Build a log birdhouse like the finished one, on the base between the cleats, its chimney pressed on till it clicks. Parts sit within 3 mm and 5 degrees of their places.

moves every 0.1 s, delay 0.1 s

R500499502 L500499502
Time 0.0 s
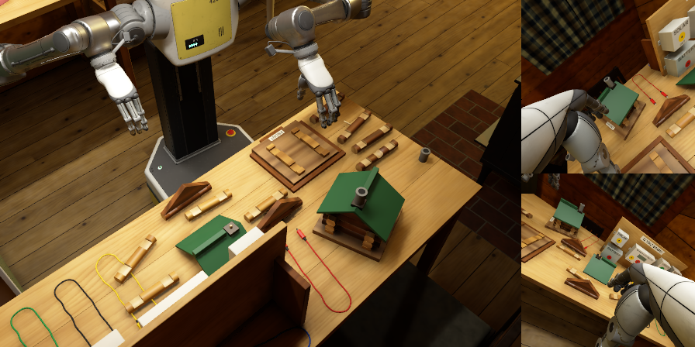C550 R409737498500600500558500419104t509490633i525612635m507613635r489613631e315721530 L531735502500600500442500581104t509510633i525388635m506387635r489387631e566707594

hold
Lr499511501
Lr499545493
Li501500500r500564468
Lr501555443
Lr502526449
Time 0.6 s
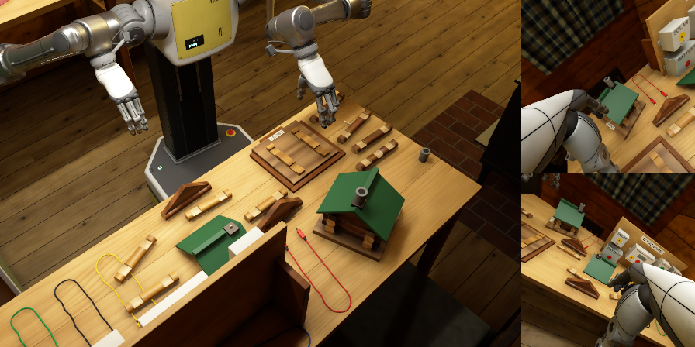C550 R409737498500600500558500419104t509490633i525612635m507613635r489613631e315721530 L531735502500600500442500581104t509510633i525388635m506387635r487431624e566707594

hold
hold
Lt500499500i500501500m500501500r500500497
L501500503500502500500m501500500
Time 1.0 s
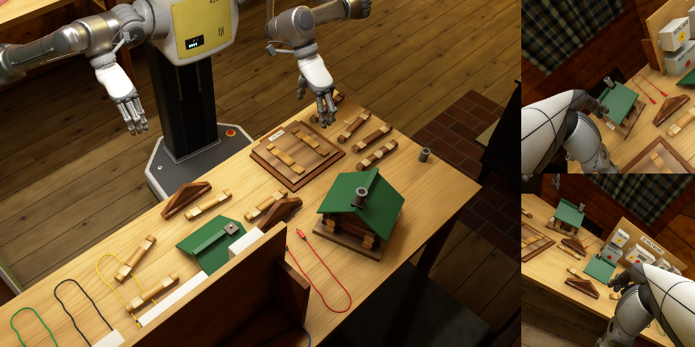C550 R408737498500600500558500419104t509490633i525612635m507613635r489613631e315721530 L531735502500600500442500581104t509510633i526388635m506387635r489457573e566707594

L503501506500504500500m500501500
L506503510499508500500
L508505513499512500500t500499501i500501501m500502500
L512506516500515500500m500502500
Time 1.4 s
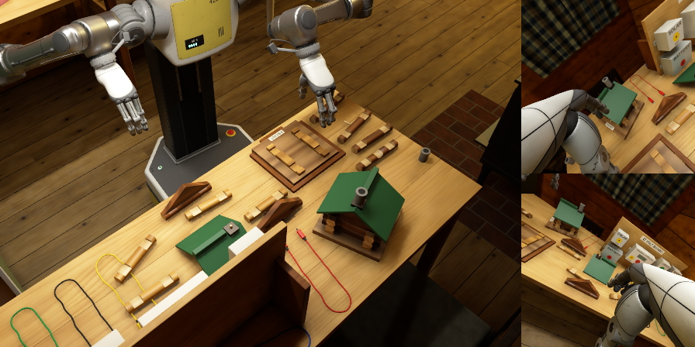C550 R408738498500600500558500419104t509490633i525612635m507613635r489613631e315721530 L532736504500600500447500585104t509509633i526389635m507388635r489457571e569708597

L515505517500517501500t500497500i500503500
L516506516500518501500t500497500i500502500
L517506516500519500500t500492502i500504501m500504501r500500499
R500499501 L518505515500519500500t500499500i500501500m500503500r500499500
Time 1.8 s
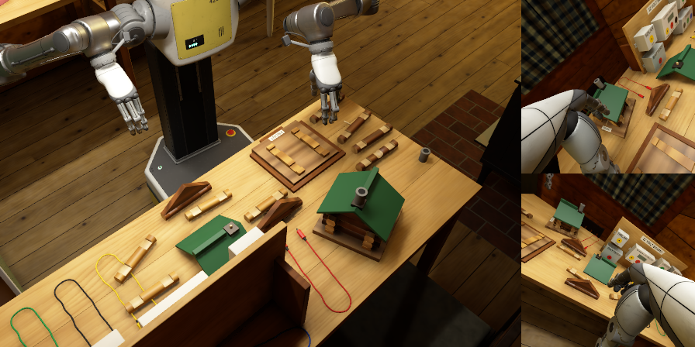C550 R409737498500600500558500419104t509490633i525612635m507613635r489613631e315721530 L538739510500600500470500595099t509506634i526392635m507390635r489457571e576712609

L519505515500518501500t500494501i500503501
L519505515500518501500t500503499i500499500r500500501
L519505515500518500500t500500499i500502499m500503500
L518505515500518500500t499498500i500501500r500500499
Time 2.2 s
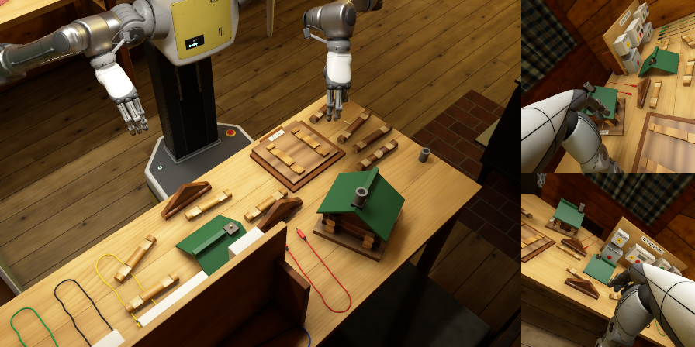C550 R409737498500600500558500419104t509490633i525612635m507613635r489613631e315722530 L546742516500600500499500600092t510502635i526393636m507393635r489456571e581716620

L518505515500518500500t500487502i500506501m500507500r500500497
L518505515500518500500t500500499i500499500m500502500r501500500
L517505516500518500500t500500499i500502499m500502500r500500501
L516506517500519500500
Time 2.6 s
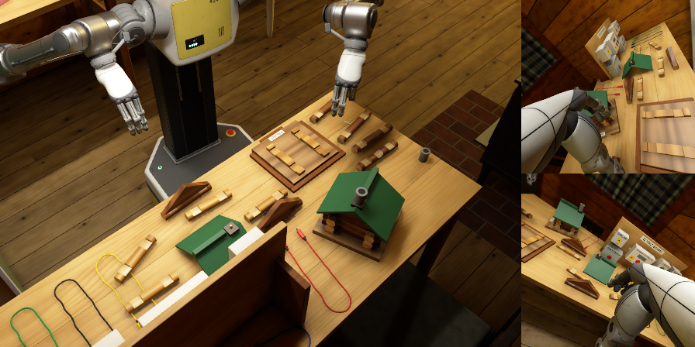C550 R409737498500600500558500419104t509490633i525612635m507613635r489613631e315722530 L553744521500600500523500597083t511497635i526397637m507398635r489456570e584718628

L516506517501519500500t500499500i500502500m500502500
L515506518501518500500
L514507519500518500500t500491501i500504501m500505500r500500498
Re500497500 L513507519500518500500t500498500i500503500m500502500r500501500e501503506
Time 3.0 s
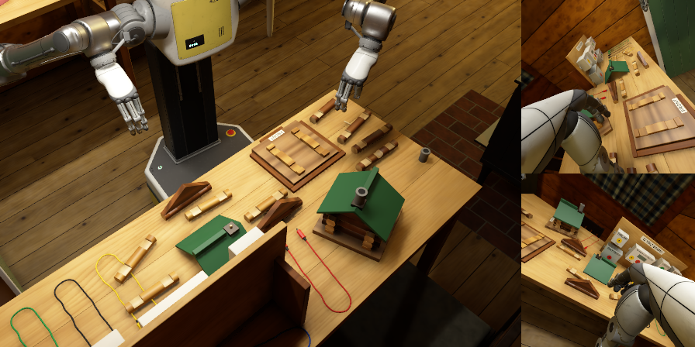C550 R409737498500600500558500419104t509490633i525612635m507613635r489613631e315722530 L561747529500600500552500585084t511499634i526398636m507400635r489456571e585720633

L512507520501519500500t500498500m500503500
L510507521501519500500t500501499i500501499r500500501
L507508521500518500500t500498500i500503500m500503500
L505509521500518500500t500498500i500504500m500502500
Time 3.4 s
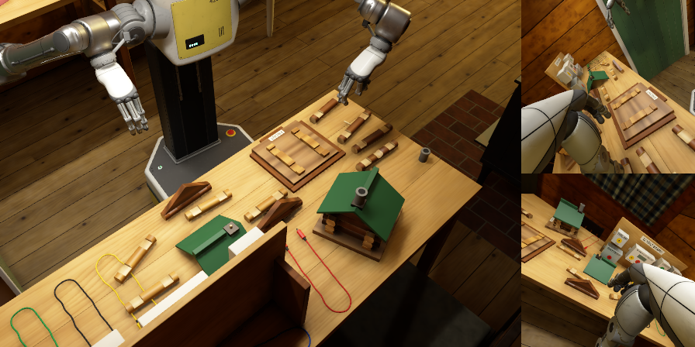C550 R409737498500600500558500419104t509490633i525612635m507613635r489613631e315721530 L566751538500600500574500567077t511495634i526401636m507403635r489457571e586722637

L504509521501518500500t500494500i500503500m500504500
L501510522501518500500t500485499i500507500m500508499r500500497
L499510522501519500500t500500499i500501500m500502500r500500501
L497511521501519500500t499500500i500501500m500501500r500500501
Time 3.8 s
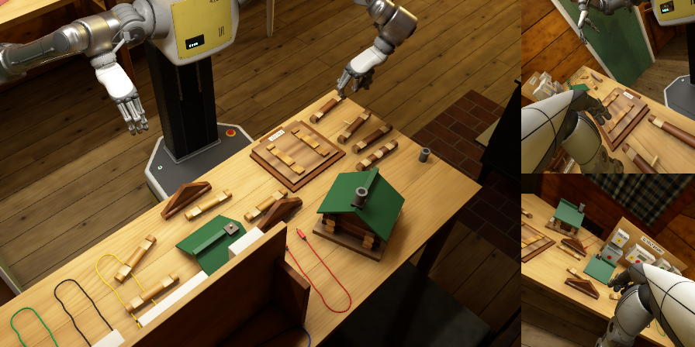C550 R409737498500600500558500419104t509490633i525612635m507613635r489613631e315721530 L567755547500600499590501544066t512489634i526406636m507408635r489456571e586725639

L495511520501518500500i500501499
L494511520501518500500i500502500
L492511520500519500500t500499500i500501500m500502500e500504501
L491512519500519500500t500500499i500501500m500501500
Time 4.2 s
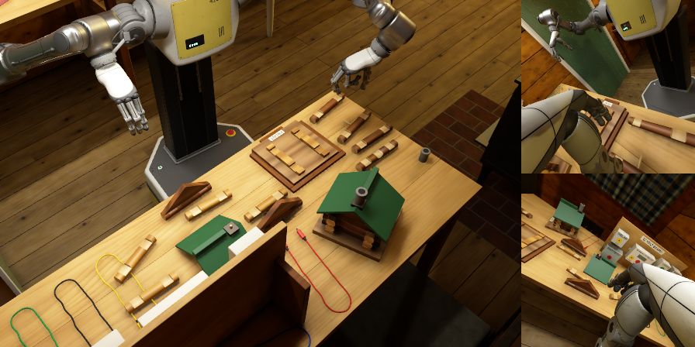C550 R409737498500600500558500419104t509490633i525612635m507613635r489613631e315721530 L566759554500600500598500520065t512489634i525408635m507409635r489456572e586728640

L491512518501518500500t500495500i500503500m500502500r500500499
L490513517501518500500t500499500i500501500r501500500
L489514516501518500500t501497500i500504500m500504500r501500500
L489514516500518500500t500495500r500500499
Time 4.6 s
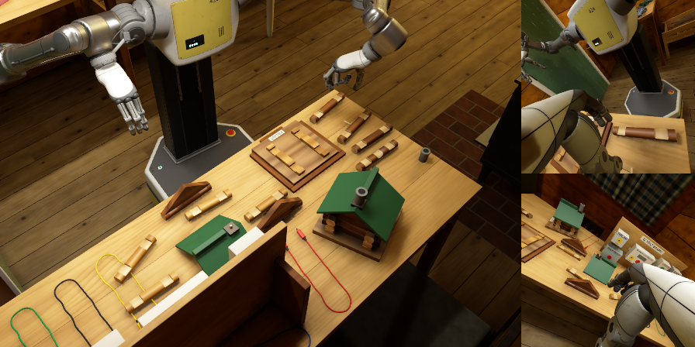C550 R409737498500600500558500419104t509490633i525612635m507613635r489613631e315721530 L562766563500600500599500488060t513486634i525410635m507410635r489456571e586731641

L489514515500518500500t501488499i500506500m500506499r499500497e500499498
L489516513501519500500t500499500i500502500m500502500r499500500e500492495
L490517511501518500500t500498500i500502500m500502500r500500501e500494495
L491518510500518500500t499503500i500501500e499498493
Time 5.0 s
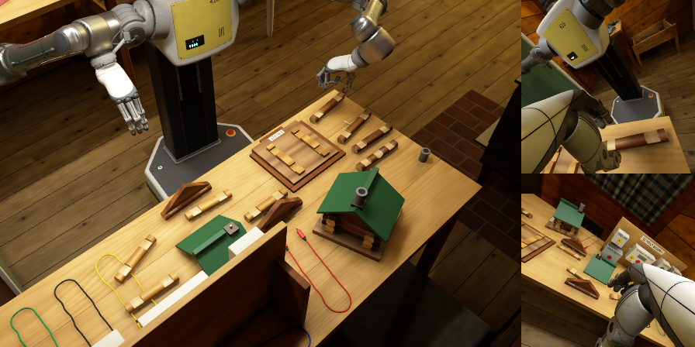C550 R409737498500600500558500419104t509490633i525612635m507613635r489613631e315721530 L557772569500600500593500465048t514479634i525415635m507415635r489456569e586731640

L493518508500517500500i500502500m500501500e499497492
L495514505500513500500t500498500m500501500e499497492
L497510503500509500500t500493500i500503500m500503500r500500497e499498493
L499507502500506500500t500499500i500501500m500501500r500500501e499498494
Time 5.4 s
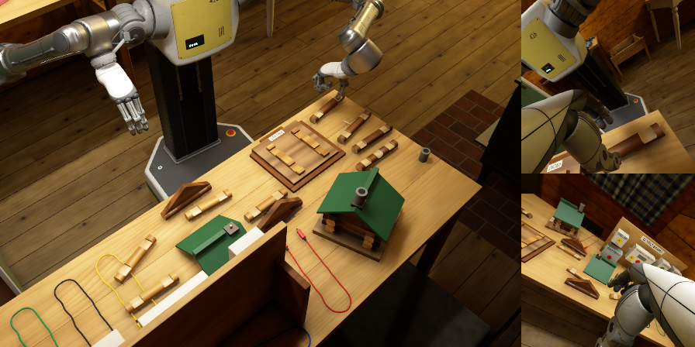C550 R409737498500600500558500419104t509490633i525612635m507613635r489613631e315721530 L554781572500600500580500440049t513481634i525417635m507416635r489456571e586729638

L500505502500504500500t500502500r500500501e499495494
Le500496498
hold
L500499501
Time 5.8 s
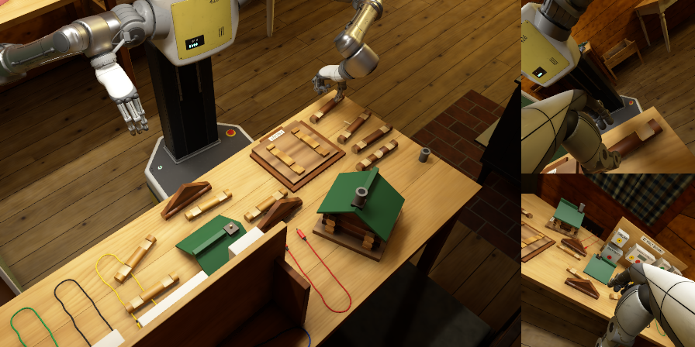C550 R409737498500600500558500419104t509490633i525612635m507613635r489613631e315721530 L553783572500600501576501435047t514480634i525418635m507417635r489456571e586728637

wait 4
L500499502
hold
hold
hold
L500509501500501500500
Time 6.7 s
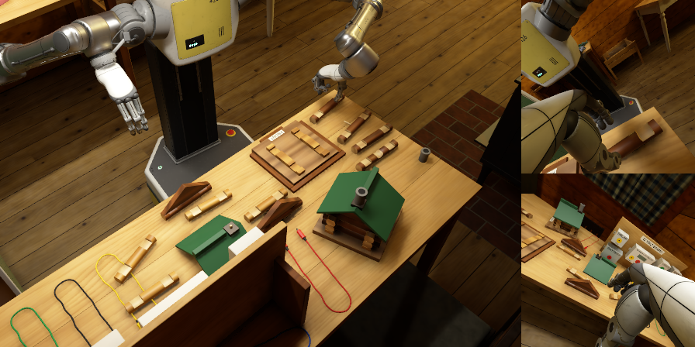C550 R409737498500600500558500419104t509490633i525612635m507613635r489613631e315721530 L553783573500600500576501435047t513481634i525418635m507417635r489456571e586727637

L501519500t500499500i500502500m500501500
L501524500499501499500t500498500i500501500
L501524501t501491499i500505499m500504499r500500498
L500520501t500498500i500502500m500502500r500501500
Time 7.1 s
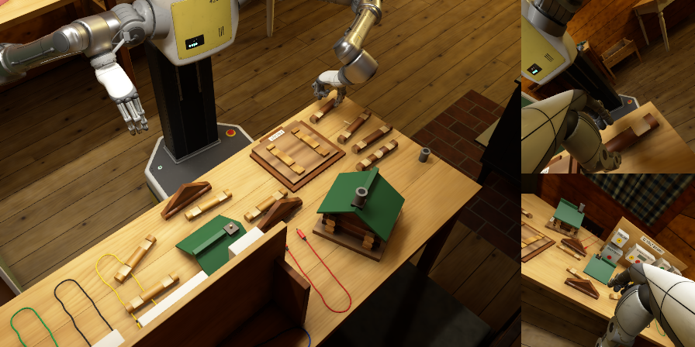C550 R409737498500600500558500419104t509490633i525612635m507613635r489613631e315721530 L554790572500600500575500434046t514480634i525419635m507418635r489456571e585732636

L500515501t500496500i500503500m500502500r500501500
L500508501t501488498i499507499m500507499r500500498
Lt500500501i500501500m500502500r500499500
Lt500495499i500503499m500503499r500499500
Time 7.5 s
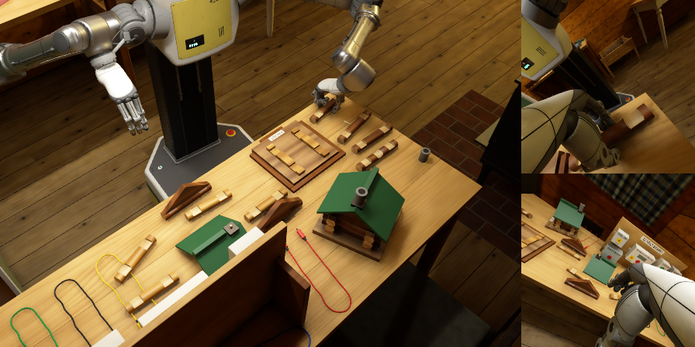C550 R409737498500600500558500419104t509490633i525612635m507613635r489613631e315721530 L554797572501600500575500434035t515474633i525423635m507422635r489457571e585736636

Lt499504501i501499501m500499501r500500502
Lt500498501i500503501m500504501
Lt501496501i500506501m500507501
Lt501491500i500510500m500510500
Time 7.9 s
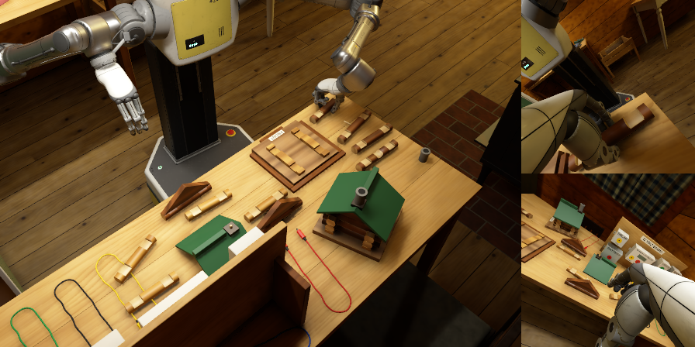C550 R409737498500600500558500419104t509490633i525612635m507613635r489613631e315721530 L554797572501600500575499434030t515472634i525426636m507425635r489457571e585736636

Lt501495500i500506500m500505500
Lt500494498i500503499m500502499
Lt502480493i498509497m500508496r500500497
Lt504468487i498515494m499514493
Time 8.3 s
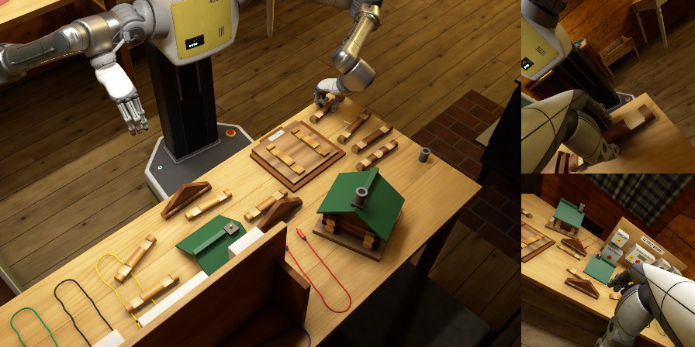C550 R409737498500600500558500419104t509490633i525612635m507613635r489613631e315721530 L554797572501600500575499434023t515469635i526430636m507430636r489457571e585735636

Lt504465485i497518493m499516492r500500497
Lt504466485r500500497
Lt504466485i497519493m500517492r500500497
Lt504466485m500517493r500500497
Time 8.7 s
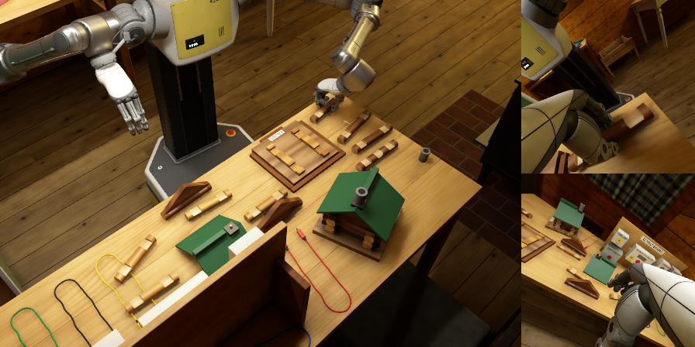C550 R409737498500600500558500419104t509490633i525612635m507613635r489613631e315721530 L554797572501600500575499434020t516466634i525430635m506431635r489457567e585736636

Lt504466485m499517493r500499497
Lt504466485r500499497
R500496501 L500496501t504466485r500499497
R500492501e501491499 L500492501t503467486r500499497e500492499
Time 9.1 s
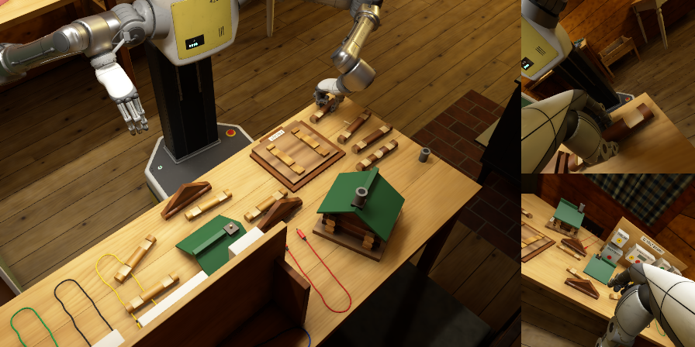C550 R409737498500600500558500419104t509490633i525612635m507613635r489613631e315721530 L554797572501600500575499434020t516466634i525430635m506431635r489456563e585736636

R500487502e500486500 L500487501t503467486e500486499
R499482502e500482500 L500482502t503467486i498518494m500516493r500499498e500484499
R499477502e501479499 L500478502t503467487r500498499e500482499
R500477502e501477499 L500478501t503468487e500481499
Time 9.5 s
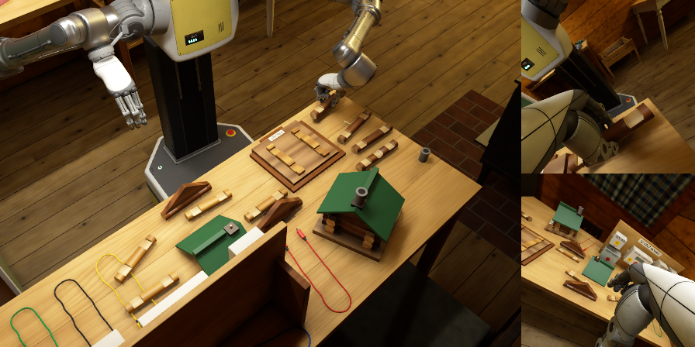C550 R408731498500600500558500419104t509490633i525612635m507613635r489613631e315716530 L554790572501600500575499434020t516466634i526430635m507430635r489454560e585730636

R500479502e501478499 L500479501t503468487e500481498
R500482501e500480499 L500481501t503468487e499483498
R500480501e500478500 L500480501t503468487i497517494e499481498
R500477502e501476500 L500477501t503469487e499479498
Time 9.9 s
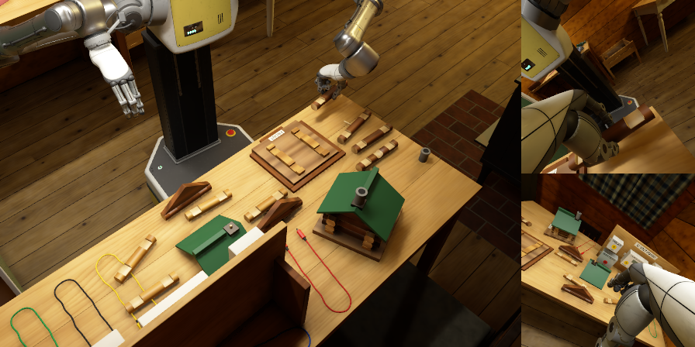C550 R409722498500600500558500419104t509490633i525612635m507613635r489613631e315708530 L554781572501600500575499434020t516467634i526431635m507431635r489453560e585722636

R500476502e501476499 L500476501t503469487e500478499
R500479502e500478500 L500479501t503469487m499515493e500480498
R500482501e500481500 L500483501t503469487e499483498
R500481501e500480500 L500482501t503469487e499483499
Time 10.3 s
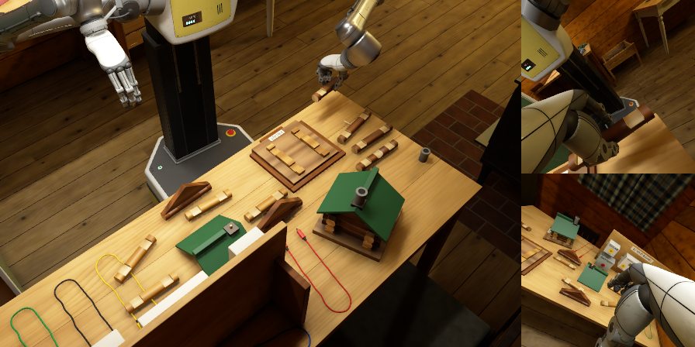C550 R409712498500600500558500419104t509490633i525612635m507613635r489613631e315698530 L554772572501600500575499434020t516467634i525431635m507431635r489453560e585712636

R500479501e500477500 L500479501t503469487e500480499
R500479502e500478500 L499479502t503469487e500481499
R500482502e500481500 L499482502t503469487e499484498
R500480502e500479500 L500480501t503469487e499482498
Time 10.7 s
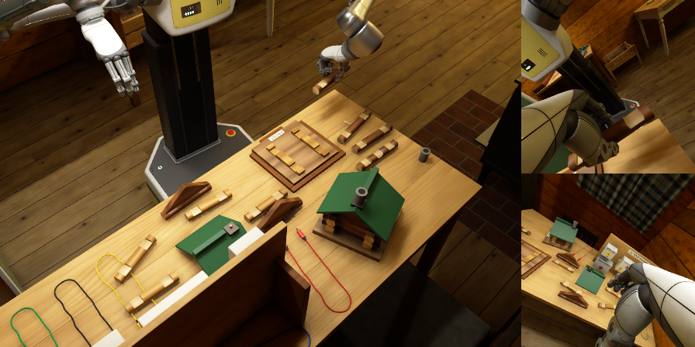C550 R409704498500600500558500419104t509490633i525612635m507613635r489613631e315690530 L554763572501600500575499434020t516467634i525431635m507431635r489453560e585704636

R500478502e500478500 L500479501t503469487e499480498
R499479501e500478500 L500479501t503469487e500480499
R499480501e500479500 L500480501t503469487e500481498
R500481502e501480499 L500481501t503469487e500483498
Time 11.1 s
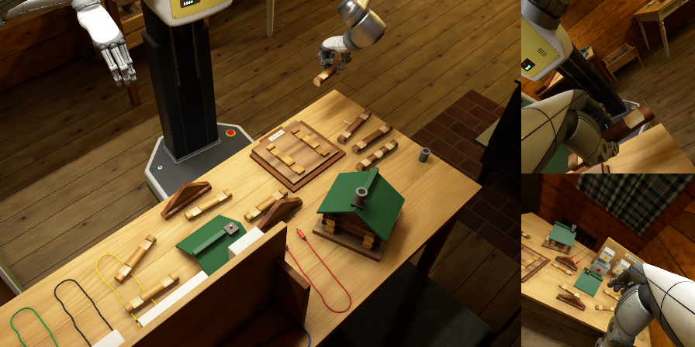C550 R409696498500600500558500419104t509490633i525612635m507613635r489613631e315681530 L554756572501600500575499434020t516467634i525431635m507431635r489453560e585695636

R500483502e501481499 L500483501t503469487m498516493e500485499
R500483502e500481500 L500483502t503469487e499484499
R500481502e500479500 L500481502t503469487e499481499
R500481502e500478500 L500481501t503468487e499480498
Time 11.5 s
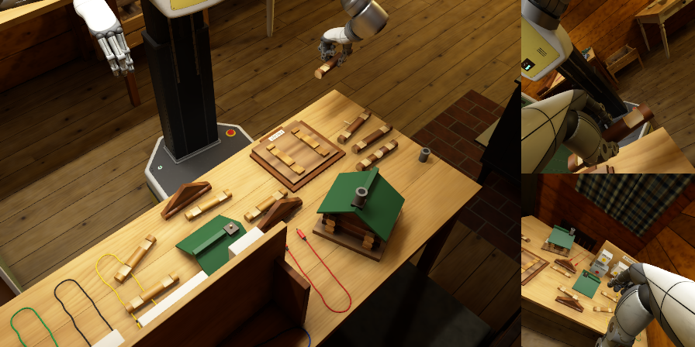C550 R409688498500600500558500419104t509490633i525612635m507613635r489613631e315673530 L554747572501600500575499434020t516467634i525430635m506431635r489453560e585687636

R500485502e500482500 L500486501t503468487i498518494e499484498
R500490501e500488500 L500491502t503468487e499491497
Lt502468487
Lt502468487
